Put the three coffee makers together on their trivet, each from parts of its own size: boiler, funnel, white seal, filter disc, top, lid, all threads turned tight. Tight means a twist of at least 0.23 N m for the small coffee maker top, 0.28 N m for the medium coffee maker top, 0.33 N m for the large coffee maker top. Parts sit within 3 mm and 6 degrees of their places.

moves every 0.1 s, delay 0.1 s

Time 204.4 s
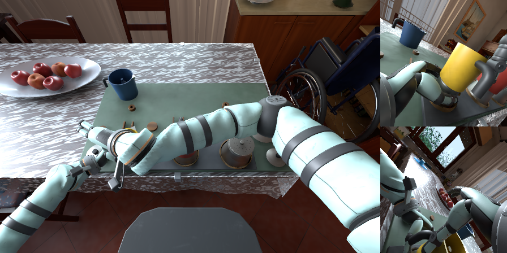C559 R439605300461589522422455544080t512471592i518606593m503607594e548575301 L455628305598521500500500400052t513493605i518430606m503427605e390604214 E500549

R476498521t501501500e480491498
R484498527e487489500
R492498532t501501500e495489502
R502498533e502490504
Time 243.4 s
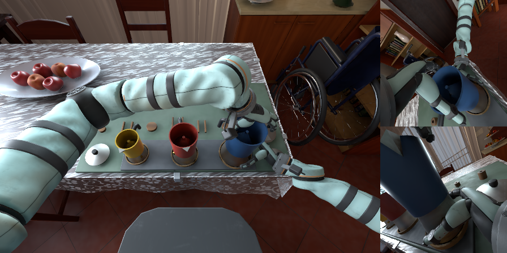C559 R542627304403523500500500600080t513482600i518598600m504597601e626590228 L541597304500600500401500487081t512526594i517398596m503399598e447571304 E500549

Lt500498502
Ri500499500 Lt500499501m500499500
hold
R501498499t500498499i500502499m500503498 L499496499
R512495499t499493496i500508495m500508494 L499486499
R525493499t500489492i500511492m500510492 L496477499t500498501i500503502m500504502
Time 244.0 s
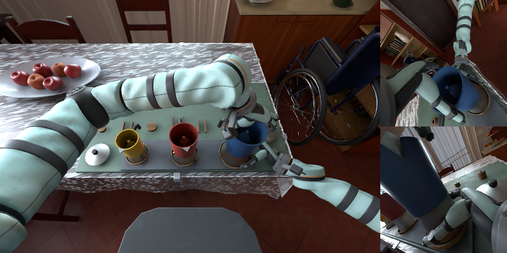C559 R543627304403523500500500600080t513481599i518597599m504598601e626590228 L541595304500600500401500487081t513522597i517398596m503398598e447571304 E500549

R538490498501499500500t499492494m500509493e510481490 L479478502500498500500t500492505i500508506m500510506
R547487498503498498500e512474491 L460484506500496500500t500489506i500512507m500513506
R546486498506493494500t500498497e514468500 L449491508500496500500t500490506i500514507m500513505
R541487498510487490500t501502501i500497502m500497502e512469508 L444497509499496500500t500493503i500515504m500512502
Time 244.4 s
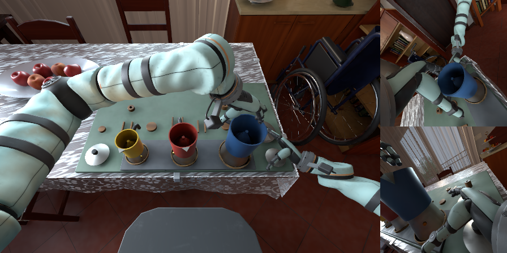C559 R561623304403526498497497600080t512472593i518607592m504608593e630581224 L529588306501600500401501483081t513515601i517407603m503409604e439566306 E500549

R525491499512485488500t501508506i500491507m500491507 L444499510499496501500t500493503i500511502m500510501
R510494500512485487500t500511508i500489509m500488509 L445499510500496501500t500489501i500510500m500512500
R503496499512485487500t500510506i500488508m500488508 L445499509500496501500i500510500m500512500e451502480
R502496499512485487500i500487507m500487506 L444499508499496501500t500492500i500511500m500512500e453502476
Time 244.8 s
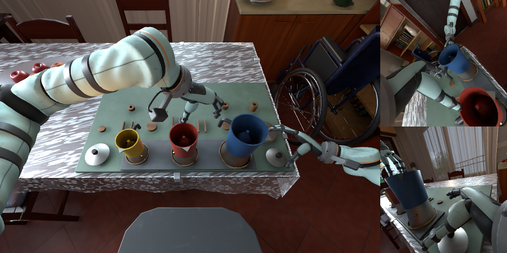C559 R571620303411542485476485596080t513478597i518601598m504601599e634570228 L509587310501600500402501478073t512506605i517421606m503421605e416566301 E500549

R501496499512485487500t500504502i500485505m500487504 L444500508499496501500t500491500i500511500m500510500
R501496499512485487500t500504502i500487503m500488502 L445500509500496501500t500488500i500504500m500505500
R501497498512485487500t500506503i500491501m500490501 L445499509500496501500t500488500i500504500m500504500
R501496497512485487500t500506503i500490500m500488500 L444499509500496501500t500494500i500505499m500503499
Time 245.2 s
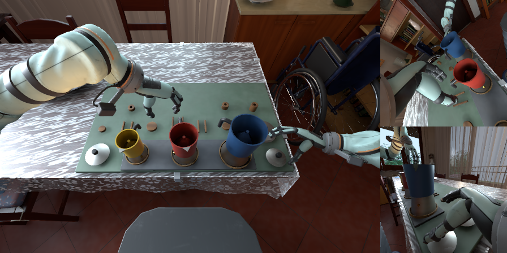C559 R573620303428564475449475582080t513486601i518581606m504584605e635565234 L482587315501600500404501471046t513492605i517433605m503434605e396566289 E500549

R500496497512485487500t500510503i500489500m500488500 L444500509500496501500t500500499i500502500m500501500e467495464
R500497497512485487500t500511502i500489500m500488500 L444500509499496501500t500499500i500501500m500501500
R501497497511485487500t500511501i500494500m499493500 L444499509499496500500t501488498i500507499m500504499
R501497497511485487500t500510500i500495500m499495500 L445499509500495500500t500498500i500499500m501500500
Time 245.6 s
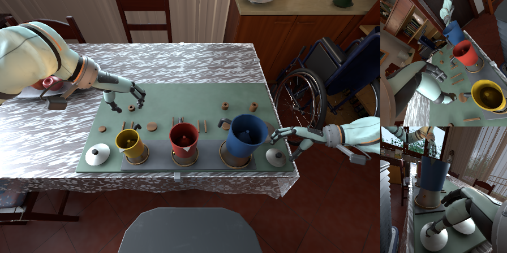C559 R574620302446580474429473565063t513495605i518570606m504571605e636560239 L461587318500600500406500466040t513489604i517436605m503436605e381563273 E500549

R500498497512485487500t500508499i500496500m500496500 L445500509500495501500m500499500
R500498497512485487500t500509499 L445500509500496501500
R501498497512485487500t500510500 L444499509500496501500e489493475
R501498497512485487500t500505500i500495499m500497499 L444500509500496501500
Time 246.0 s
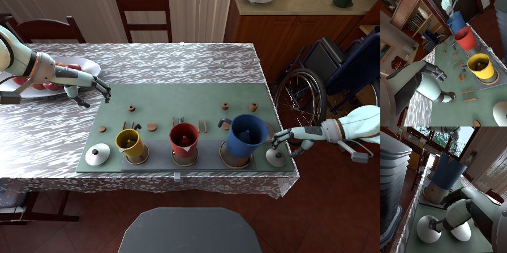C559 R575620301472594480410481539043t513509605i518565606m504565605e636555242 L435587323501600500409501460038t513486604i517435605m503436605e372558259 E500549

R500499496512485487500t500501500i500500499m499500500 L445505509500496501500
R500500496511486488500t500503500i500498500m500499500 L447511508500496501500
R500500497510488490500t500502500i500503501m500501501 L454522507500495501500
R500500498508490492500m500501500 L463532505500495501500
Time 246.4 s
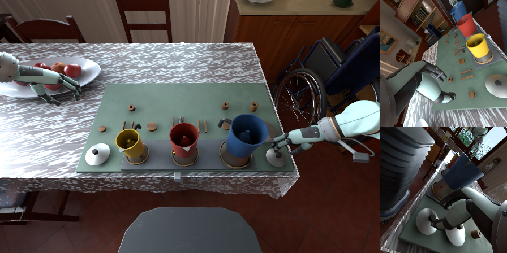C559 R576621300493600494402494516037t513513605i518563605m503564605e636550244 L412591328501600500411501454038t513486604i517435605m503436605e369556251 E500549

R500499498504494495500 L477533503500497501500
R500499499502498497500 L489528501500498501500
L497516499
L500504498500499501500
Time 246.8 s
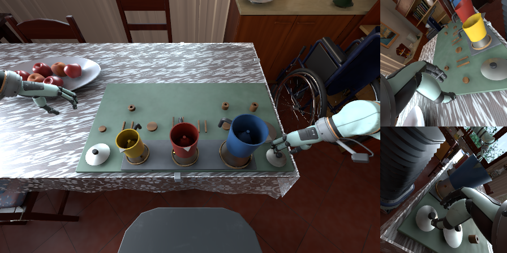C559 R576621300500600500400500509038t513514605i518565606m503565605e636549245 L403604329501600499413500450038t513486604i517435605m503436605e370563248 E500549

L500499499
hold
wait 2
L501499499
L502498499
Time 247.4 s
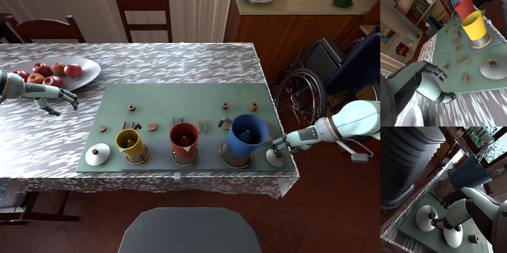C559 R576621300500600500400500509038t513514605i518565606m503565605e636549245 L403605329500600499414500450038t513486604i517435605m503436605e370564248 E500549

hold
hold
L500499499
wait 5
R500504499t500505500i500494500m500495500
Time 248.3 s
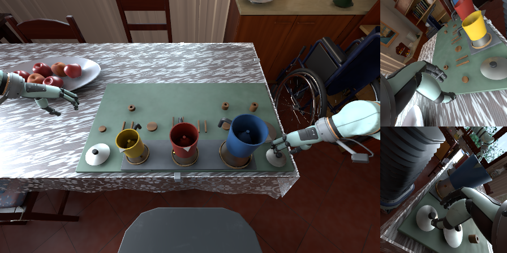C559 R576621300500600500400500509038t513514605i518565606m503565605e636549245 L404605329500600499414500450038t513486604i517435605m503436605e370564249 E500549

R500511499
R501515499t500505500
R500516499t500505499i500496499
R500511499t500501500i500500499m500499500
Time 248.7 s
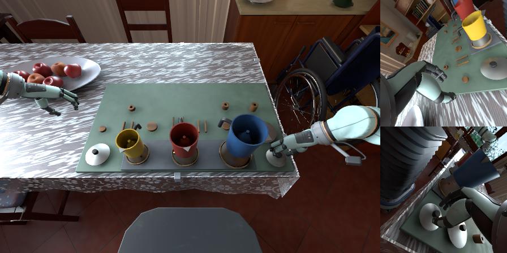C559 R576627300500600499400500509028t513519605i518559606m503560605e635552245 L404605329500600499414500450038t513486604i517435605m503436605e370564248 E500549

R500505499
R500501499
hold
Rt500503500i500499500m500498500
Rt500509500i500493501m500492500
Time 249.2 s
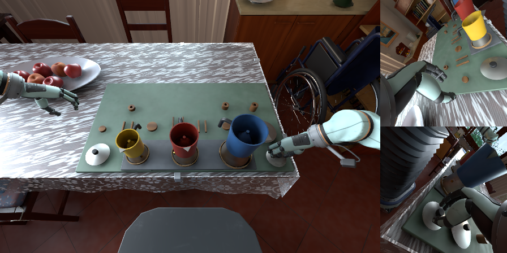C559 R576629300500600500400500509027t513519605i518559605m503559605e635555246 L404605329500600499414500450038t513486604i517435605m503436605e370564248 E500549

Ri500490500m500490500
Rt500505500i500495500m500495500
Rt500503500i500496500m500498500
Rt500505498i500497499m500500499
Rt501511497i499494498m500498499
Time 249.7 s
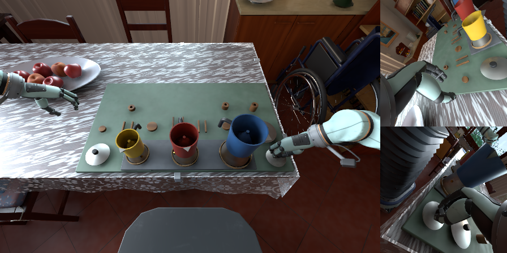C559 R576629300500600500400500509013t513526605i518552606m503552605e635555246 L404605329500600499414500450038t513486604i517435605m503436605e370564248 E500549

Rt501514495i499492497m500496498
Rt501508497i499495498m500497499
Rt501508497i500493498m501496499
hold
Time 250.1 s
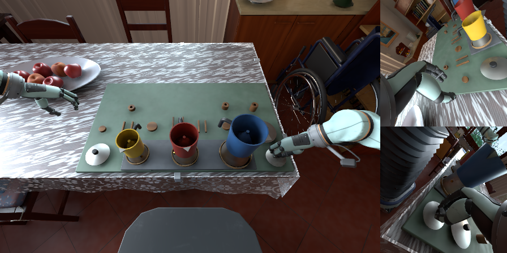C559 R576629300500600500400500509010t513528604i518552605m503552605e635555246 L404605329500600499414500450038t513486604i517435605m503436605e370564248 E500549

hold
R500492499
R500483499
R501469499
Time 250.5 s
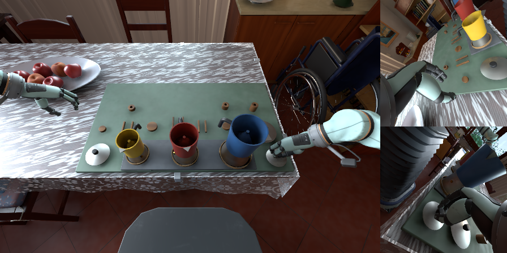C559 R576629300500600500400500509011t513527604i518551605m504551605e635554245 L404605329500600499414500450038t513486604i517435605m503436605e370564248 E500549

R500457499
R500450499
R500447499t501511497i499493498
R497446499499498501500t501513496i499492497m500496498
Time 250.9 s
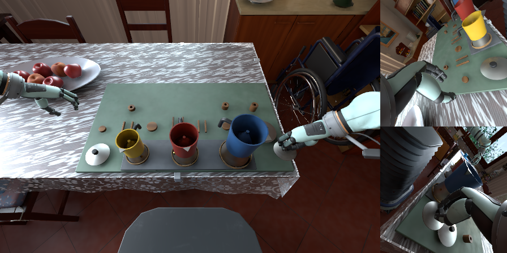C559 R576611300500600500400500509011t513527604i518551605m504551605e635542243 L404605329500600499414500450038t513486604i517435605m503436605e370564248 E500549

R492447499499497501500
R482451499500497500500
R472456499500496500500
R462466500500496501500
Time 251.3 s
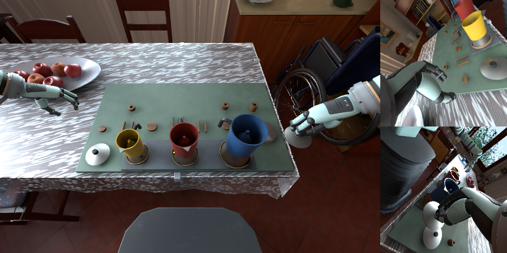C559 R572589301501600500400501505010t513528604i518551605m504551605e634532242 L404605329500600499414500450038t513486604i517435605m503436605e370564249 E500549

R454475501500497501500
R450484501500497501500
R448491501500496501500
R447495501500496501500
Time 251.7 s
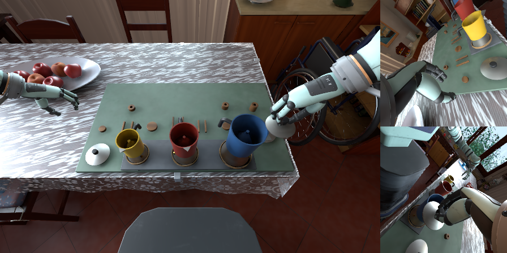C559 R556578301501600500400501501010t513528604i518551605m504551605e631543258 L404605329500600499414500450038t513486604i517435605m503436605e370564249 E500549

R446497500500497501500
R446499499500497501500
R447499500500497501500
R447499501501497501500
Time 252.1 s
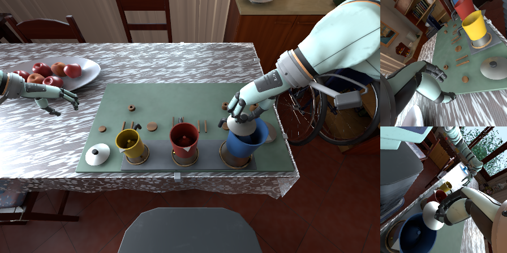C559 R529577302501600499400501495010t513528604i518551605m504551605e618551281 L404605329500600499414500450038t513486604i517435605m503436605e370564248 E500549

R447499500501496501500
R448499500500496501500
R448499500500497502500
R448499501501497502500
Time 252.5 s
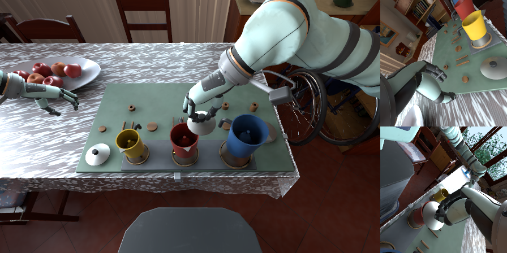C559 R506577302501600499401501489010t513528604i518551605m504551605e597552298 L404605329500600499414500450038t513486604i517435605m503436605e370563248 E500549

R448499501501497501500
R448500500501497501500
R447500500500497501500
R448501501500497502500
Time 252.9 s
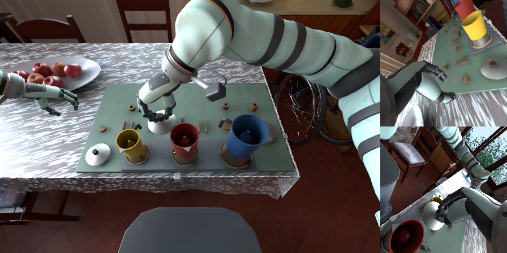C559 R482577303501600499401501484010t513528604i518551605m504551605e575551306 L404605329500600499414500450038t513486604i517435605m503436605e370563248 E500549

R450506501501496502500
R460520501501496501500
R471533501
R486539501500499502500
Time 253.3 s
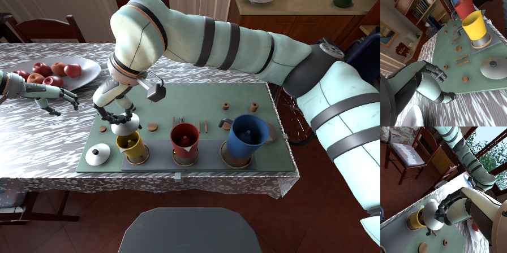C559 R463579303501600499402501479010t513528604i518551605m504551605e554551307 L404605329500600499414500450038t513486604i517435605m503436605e370563248 E500549

R497537501
R502524500
R502510499
hold
